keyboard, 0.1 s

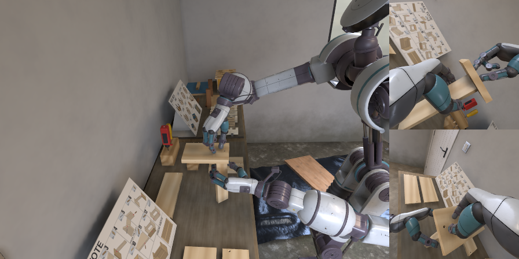R 37 565 841, 1 100 -1, -77 0 -63, 7, tips 22 38 153, 24 78 155, 8 54 93. L 51 670 846, -46 -8 88, 88 3 47, 48, tips 23 -23 153, 30 -92 154, 7 -92 155. Base. Camera 1704, -5 49 87, 100 9 0

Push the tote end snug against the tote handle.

R> f3 L> x15
